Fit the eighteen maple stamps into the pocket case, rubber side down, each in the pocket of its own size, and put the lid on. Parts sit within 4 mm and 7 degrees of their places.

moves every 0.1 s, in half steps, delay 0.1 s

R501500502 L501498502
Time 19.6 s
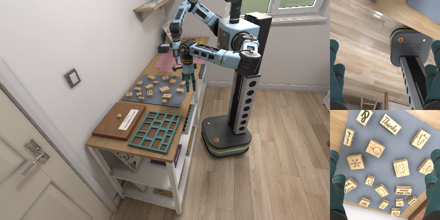C540 R511636563500600500510500401112t519434631i519566631m481566631r481434631e545557627 L520638470500600500489500599112t519566631i519434631m481434631r481566631e583594429

B501502505
B505509517
B510517533
B514526549
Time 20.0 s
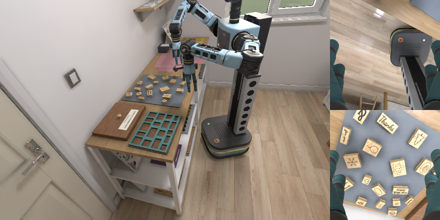C540 R510636559500600500514500401112t519434631i519566631m481566631r481434631e543557624 L522637466500600500486500599112t519566631i519434631m481434631r481566631e585594427

B517532562
B519536569
B520537572
B519536569
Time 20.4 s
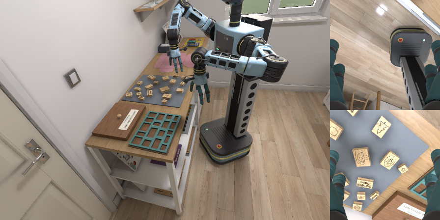C540 R505636523500600500531500405112t519434631i519566631m481566631r481434631e528557598 L533638434500600500469500595112t519566631i519434631m481434631r481566631e601594410

B518533563
B515527552
B511519537
R500498508 B505510520
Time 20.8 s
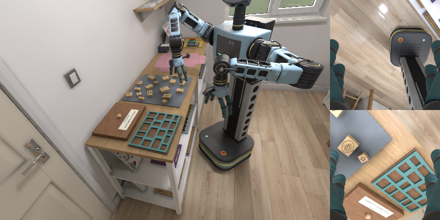C540 R507636490500600501547501412112t519434631i519566631m481566631r481434631e516557566 L550638408500600501453499588112t519566631i519434631m481434631r481566631e622594394

B504504511
B508504517
B517508532
B525513549
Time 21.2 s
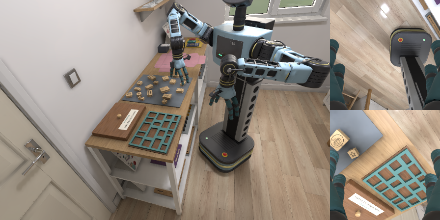C540 R507635484500600499551500414112t519434631i519566631m481566631r481434631e513557557 L554637404500600500449500586112t519566631i519434631m481434631r481566631e628594391

B532517561
B535520569
B536521572
B535520571
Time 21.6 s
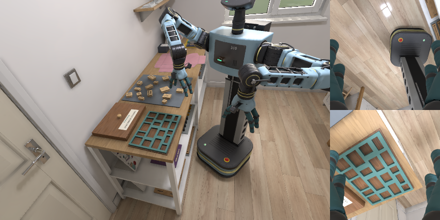C540 R508636446500600501568500426112t519434631i519566631m481566631r481434631e498557519 L570638377500600500432500574112t519566631i519434631m481434631r481566631e647594382

B532518564
B527515553
B520511539
B511506522
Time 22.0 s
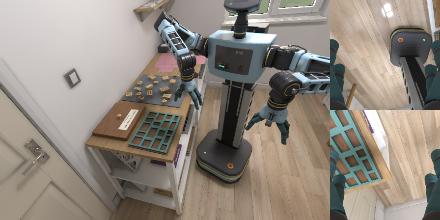C540 R515636419500600501578501438112t519434631i519566631m481566631r481434631e494557490 L588638361500600501422499562112t519566631i519434631m481434631r481566631e662594378

hold
hold
L500496508
hold
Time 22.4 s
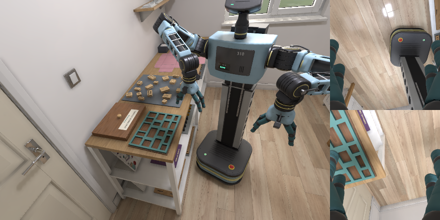C540 R516635419500600500579500439112t519434631i519566631m481566631r481434631e493557488 L589637361500600500421500561112t519566631i519434631m481434631r481566631e663594378

hold
hold
hold
hold
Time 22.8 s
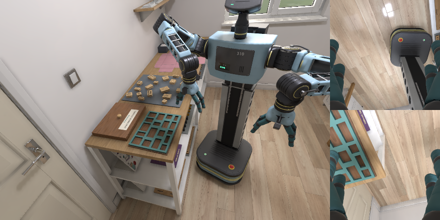C540 R515636418500600500579500439112t519434631i519566631m481566631r481434631e493557488 L589638360500600500421500561112t519566631i519434631m481434631r481566631e663594378

hold
hold
hold
hold
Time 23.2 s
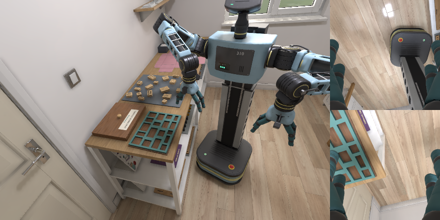C540 R515636418500600500579500439112t519434631i519566631m481566631r481434631e493557488 L589638361500600500421500561112t519566631i519434631m481434631r481566631e663594378

R501510502e500512498 L501508502e498510500
R501526504e500528498 L501526504e498528500
R499546504e499546498 L501544504e498546500
R499558504e499556498 L500558502e498554500
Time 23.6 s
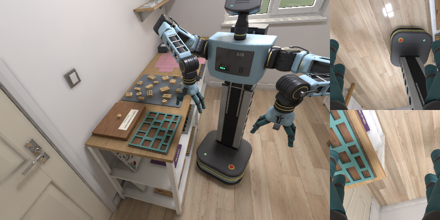C540 R516639418500600500579500439112t519434631i519566631m481566631r481434631e493560488 L589641361500600500421500561112t519566631i519434631m481434631r481566631e663597378

R500562502e499560498 L500560502e498558500
R500554502e500558498 L500554502e496556499
R501536502e500544500 L499536504e496544499
hold
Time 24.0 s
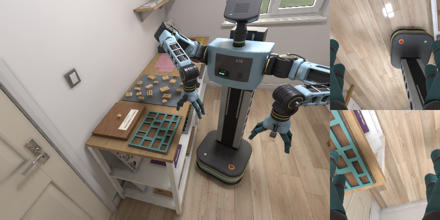C540 R515648418500600500579500439112t519434631i519566631m481566631r481434631e493569487 L589650361500600500421500561112t519566631i519434631m481434631r481566631e663606378

hold
hold
hold
R484496515
R466492529
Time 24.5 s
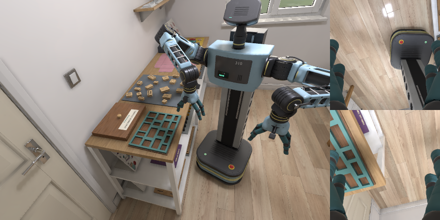C540 R516649418500600500579500439112t519434631i519566631m481566631r481434631e493570488 L589651361500600500421500561112t519566631i519434631m481434631r481566631e663607378

R448486545
R432482557500502500500
R419478566e461520581
R409476576e450544593
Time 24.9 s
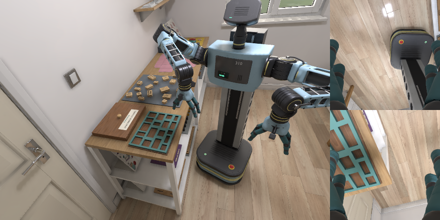C540 R509647423500600500579500439112t519434631i519566631m481566631r481434631e490570495 L589651361500600500421500561112t519566631i519434631m481434631r481566631e663607378

R401474582500502500500e446560600
R397474583e450570599
R401474580e464564588
R409478574501502502500e475558576
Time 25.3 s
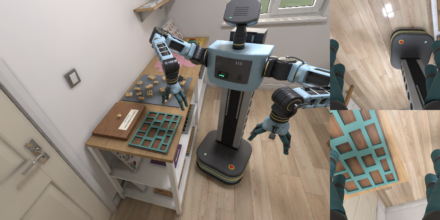C540 R492643437501600499578499438112t519434631i519566631m481566631r481434631e480581515 L589651361500600500421500561112t519566631i519434631m481434631r481566631e663607378

R422480565e483550560
R435482554503502503500e488542547
R450486541e494526532
R465490532502502500500
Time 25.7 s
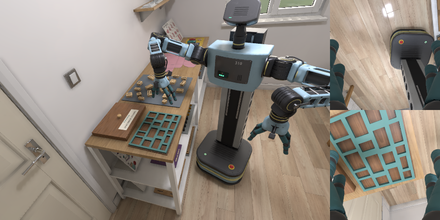C540 R480640446500600499578499437112t519434631i519566631m481566631r481434631e478587523 L589651361500600500421500561112t519566631i519434631m481434631r481566631e663607378

R479494519502502500500
hold
hold
hold
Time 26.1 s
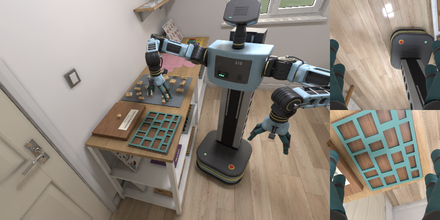C540 R475639450501600500577499437112t519434631i519566631m481566631r481434631e478589526 L589651361500600500421500561112t519566631i519434631m481434631r481566631e663607378

hold
hold
R501498502
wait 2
R499514520500492500500t500512500i500488500m500488500r500512500
R497530538500484500500
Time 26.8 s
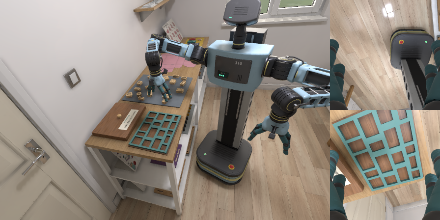C540 R475638450500600500577500436112t519434631i519566631m481565631r481435631e478589526 L589651361500600500421500561112t519566631i519434631m481434631r481566631e663607378

R491552560500472500500t500511500i500489500m500489500r500511500
R487564575500466500500t500510499i500490499m500490499r500510499 L501498502
R484578589500458500500t500511500i500489500m500489500r500511500
R482588597500454500500t500511500i500489500m500489500r500511500
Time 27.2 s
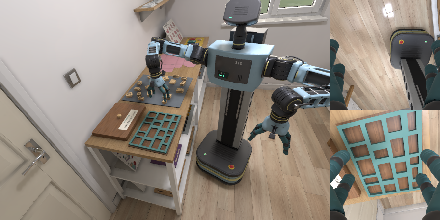C540 R473648460500600500587500451080t519452631i519549631m481549631r481451631e478599537 L589651361500600500421500561112t519566631i519434631m481434631r481566631e663607378

R482592603500452500500t500512500i500489500m500489500r500511500
R482596605501450502500t500512500i500489500m500489500r500511500
R481596607501450502500t500512500i500489500m500489500r500511500e558588589
R485594608501450502500t500512500i500488500m500488500r500512500
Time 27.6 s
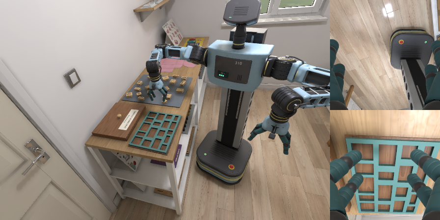C540 R470661475500600499596499473057t519465631i519538631m481538631r481462631e483612548 L589651361500600500421500561112t519566631i519434631m481434631r481566631e663607378

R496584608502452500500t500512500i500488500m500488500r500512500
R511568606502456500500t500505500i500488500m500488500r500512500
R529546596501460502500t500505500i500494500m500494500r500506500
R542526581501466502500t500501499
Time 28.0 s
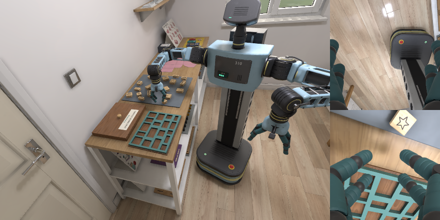C540 R470676493500600499600500502031t519477631i519524632m481524632r481476632e499626565 L589651361500600500421500561112t519566631i519434631m481434631r481566631e663607378

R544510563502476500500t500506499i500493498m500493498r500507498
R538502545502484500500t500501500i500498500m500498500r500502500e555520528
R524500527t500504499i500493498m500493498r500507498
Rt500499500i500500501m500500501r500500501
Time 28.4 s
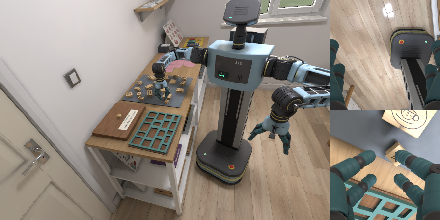C540 R477677502499600499599501514023t519481631i519520631m481520631r481480631e509630571 L589651361500600500421500561112t519566631i519434631m481434631r481566631e663607378

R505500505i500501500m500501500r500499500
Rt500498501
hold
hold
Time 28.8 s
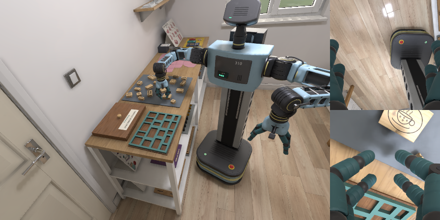C540 R477677502500600500599500514025t519479631i519521631m481521631r481479631e510630571 L589651361500600500421500561112t519566631i519434631m481434631r481566631e663607378

hold
R478498505500486500500t500497500i500503500m500503500r500497500
R456498512500472500500
R434498516500460500500
R422500522500454500500e476492488
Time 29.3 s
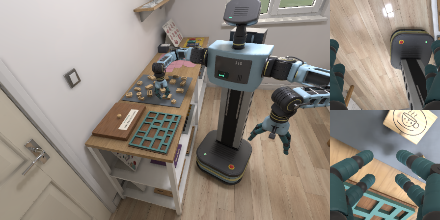C540 R474677503500600500598500520029t519477631i519523631m481523631r481477631e509629571 L589651361500600500421500561112t519566631i519434631m481434631r481566631e663607378

R419500527500452500500e476490488
R418498531500450502500e480494489
R419498533500450502500e478490488
R420498538500450502500e480490489
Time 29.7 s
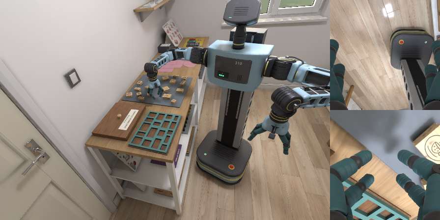C540 R460677507501600500588499547031t519476631i519524631m481524631r481476631e504627569 L589651361500600500421500561112t519566631i519434631m481434631r481566631e663607378

R422498538500450502500e480492489
R422498540501448502500
R422500540501448502500
R422500540501450502500
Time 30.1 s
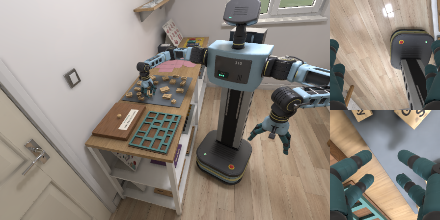C540 R449677512501600500574499567031t519476631i519524631m481524631r481476631e502626567 L589651361500600500421500561112t519566631i519434631m481434631r481566631e663607378

R424500539500452502500
R429502536500454502500
R443508529499462504500
R459514523499474504500
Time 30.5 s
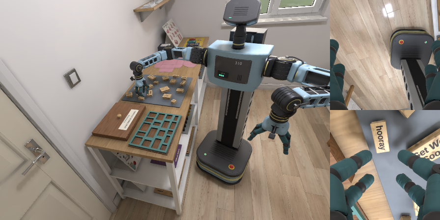C540 R435678519501600500550499586031t519476631i519524631m481524631r481476631e496622563 L589651361500600500421500561112t519566631i519434631m481434631r481566631e663607378

R478512513501486504500
R490506508501494502500
hold
hold
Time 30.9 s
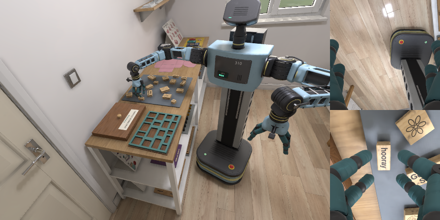C540 R431679521500600500543500590031t519476631i519524631m481524631r481476631e495622563 L589651361500600500421500561112t519566631i519434631m481434631r481566631e663607378

R502500500
hold
R502506499
R503516497e499506498
R503528495
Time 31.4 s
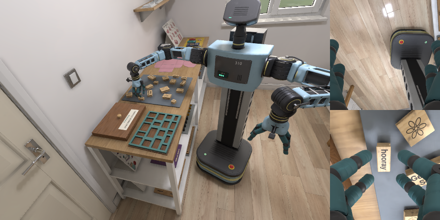C540 R431681521500600500543500590031t519476631i519524631m481524631r481476631e495622562 L589651361500600500421500561112t519566631i519434631m481434631r481566631e663607378

R501536494
R501536496
R502532499
R502522500
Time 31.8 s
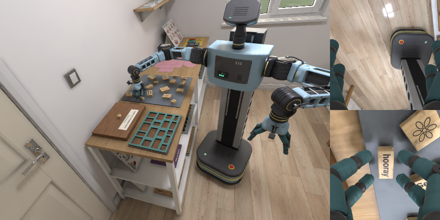C540 R431686520500600500543500590031t519476631i519524631m481524631r481476631e494622562 L589651361500600500421500561112t519566631i519434631m481434631r481566631e663607378

hold
hold
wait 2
R502500500t500505500i500495500m500495500r500505500
hold
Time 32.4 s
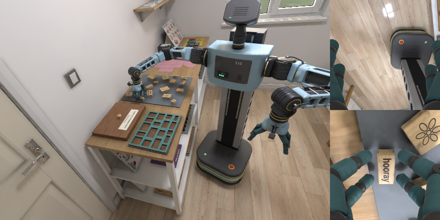C540 R431688520500600500543500590031t519476631i519524631m481524631r481476631e494622562 L589651361500600500421500561112t519566631i519434631m481434631r481566631e663607378

Rt500505500
Rt500505500i500496500m500495500r500505500
Rt500505500i500496500r500504500
R502496500t500501500i500495500m500495500r500504500
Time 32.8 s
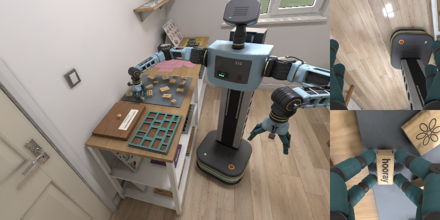C540 R431688520500600500543500590021t519482631i519519631m481519631r481481631e494622562 L589651361500600500421500561112t519566631i519434631m481434631r481566631e663607378

R504480501t500503499i500496499m500496499r500504499
R504462499500498500500t500507497i500490496m500491496r500509496
R510440494500488500500t500511496i500486494m500486494r500515494
R518430486500478500500i500486494m500486494
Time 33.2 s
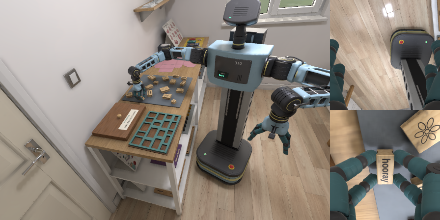C540 R431685520500600500542500591017t519484631i519517631m481517631r481483631e495622562 L589651361500600500421500561112t519566631i519434631m481434631r481566631e663607378

R535440468500466500500r500513495e505508503
R551458451500458500500
R563478437500454500500
R570490433500452498500
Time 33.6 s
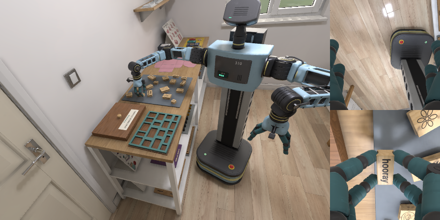C540 R435677516499600500528500596017t519484631i519517631m481517631r481483631e496622563 L589651361500600500421500561112t519566631i519434631m481434631r481566631e663607378

R573496430499452498500
R573500430499450498500
R574500428498450500500
R574500428498450500500e486494488
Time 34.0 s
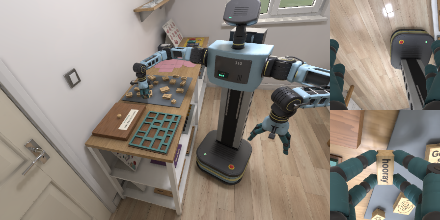C540 R446675505500600500502500600017t519484631i519517631m481517631r481483631e496622563 L589651361500600500421500561112t519566631i519434631m481434631r481566631e663607378

R574500428499452498500e482496483
R573500430499452498500
R573498430500452498500
R573498430500450500500
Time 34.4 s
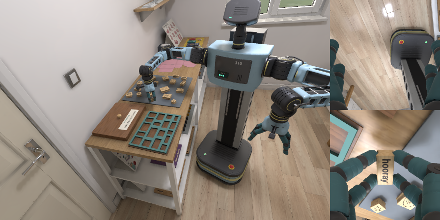C540 R458676492500600500472500596017t519484631i519517631m481517631r481483631e492620560 L589651361500600500421500561112t519566631i519434631m481434631r481566631e663607378

R576500428498450500500
R574500428499450498500
R573500430499450498500
R573500430499450498500
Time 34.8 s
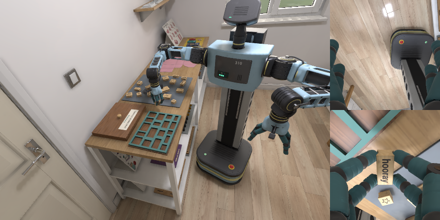C540 R468675482499600500450499587017t519484631i519517631m481517631r481483631e488618556 L589651361500600500421500561112t519566631i519434631m481434631r481566631e663607378

R573500430498452500500
R573498430498452500500
R573498430498452500500
R573500430499450498500
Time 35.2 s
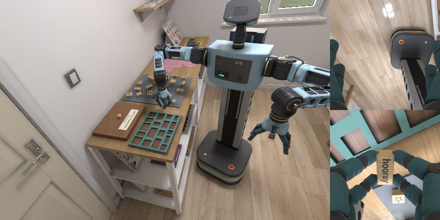C540 R481675469499600500426499567017t519484631i519517631m481517631r481483631e480612544 L589651361500600500421500561112t519566631i519434631m481434631r481566631e663607378

R573502430499452498500e465464409
R570506433499454498500e471464410
R554520448498460500500
R537534466498468500500
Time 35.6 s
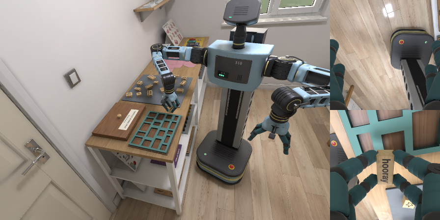C540 R492676458500600500411500546017t519484631i519517631m481517631r481483631e475607530 L589651361500600500421500561112t519566631i519434631m481434631r481566631e663607378

R521536483498478500500
R510532494
R504520499
hold
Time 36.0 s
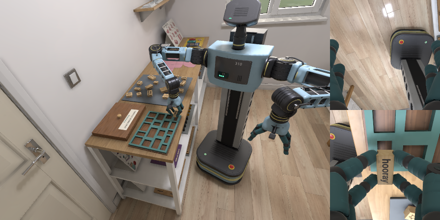C540 R496681455500600500406500535017t519484631i519517631m481517631r481483631e474607526 L589651361500600500421500561112t519566631i519434631m481434631r481566631e663608378

R501504502500500500500
R501500502
hold
hold
R500502500
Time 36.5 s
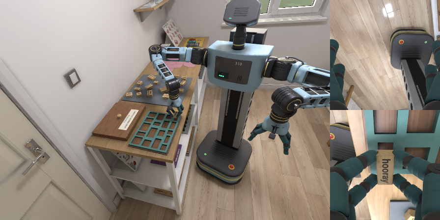C540 R496682455500600500406500535017t519484631i519517631m481517631r481483631e474607525 L589651361500600500421500561112t519566631i519434631m481434631r481566631e663608378

R499506498500498500500
R499512498
R500514498
R500516500
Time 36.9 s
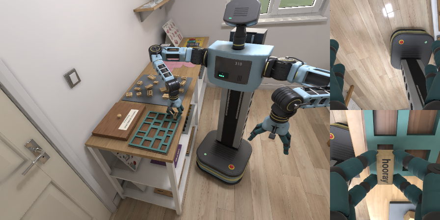C540 R495684454500600500406500534017t519484631i519517631m481517631r481483631e474607524 L589651361500600500421500561112t519566631i519434631m481434631r481566631e663608378

R501518502
R501520502
R501518502
R502512500
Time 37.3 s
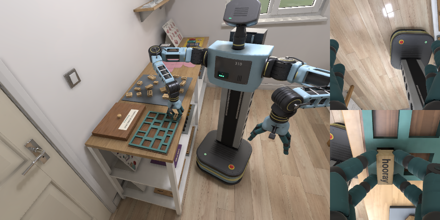C540 R496687454500600500406500534017t519484631i519517631m481517631r481483631e473608523 L589651361500600500421500561112t519566631i519434631m481434631r481566631e663608378

R500506500
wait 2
R501500502
hold
Rt500505499i500493498m500493498r500507498
R500498502t501500500i500499500m500501500r500500499
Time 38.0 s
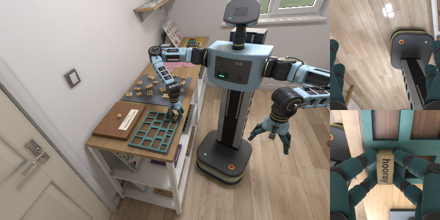C540 R496688454500600500406500534017t519484631i519517631m481517631r481483631e473608523 L589651361500600500421500561112t519566631i519434631m481434631r481566631e663608378

Rt500498500i500502500m500502500r500498500
Rt500496500i500504500m500504500r500496500
Rt500489500i500510500m500510500r500490500
Ri500510500
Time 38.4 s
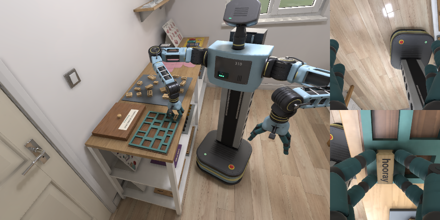C540 R495688454500600500406500534027t519479631i519522631m481521631r481479631e473608523 L589651361500600500421500561112t519566631i519434631m481434631r481566631e663608378

Ri500506500
Rr500497500
Rm500501500
hold
R501496502
R501494502
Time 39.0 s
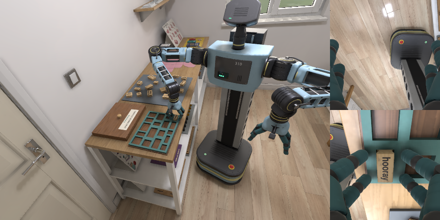C540 R495688454500600500406500534040t519472631i519528631m481528631r481472631e473608523 L589651361500600500421500561112t519566631i519434631m481434631r481566631e663608378

R501480502
R500460502500502500500
R490446514500508500500
R476442537500520500500
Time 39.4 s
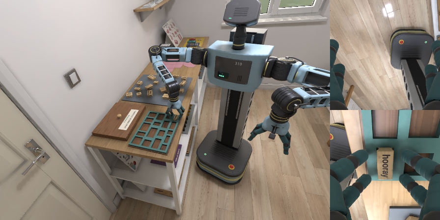C540 R495685454500600500406500534040t519472631i519528631m481528631r481472631e474608524 L589651361500600500421500561112t519566631i519434631m481434631r481566631e663608378

R457454565500530500500
R438470590500540500500
R424486607500546500500
R417496615502548500500
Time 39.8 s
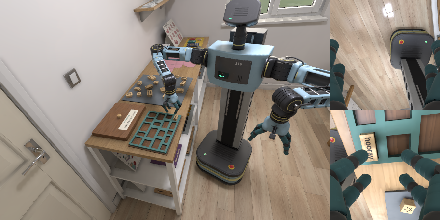C540 R490677462500600499411500546040t519472631i519528631m481528631r481472631e477610537 L589651361500600500421500561112t519566631i519434631m481434631r481566631e663608378

R416500619502550500500
R420502622502550500500
R427502628502550500500
R436502632504550501500e590546578
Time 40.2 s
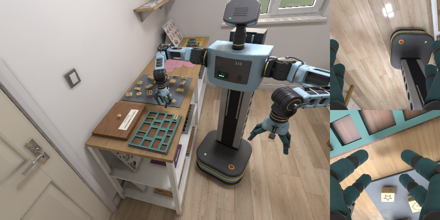C540 R475677482500600498429501571040t519472631i519528631m481528631r481472631e492620560 L589651361500600500421500561112t519566631i519434631m481434631r481566631e663608378

R448500640504550501500e596546569
R462500643502550500500e602544561
R474502646502550500500e604538553
R481502648502550500500
